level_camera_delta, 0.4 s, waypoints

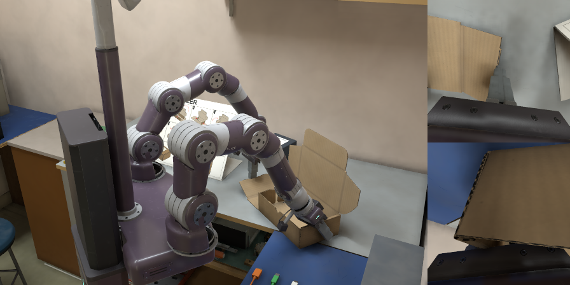R 341 846 1081, 57 82 8, -45 24 86, 29. L 143 829 1420, -1 100 0, -46 0 89, 0. Camera 874, 0 44 90, 100 1 0

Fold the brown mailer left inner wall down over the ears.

R500508501501500497499 L516474470499500500500
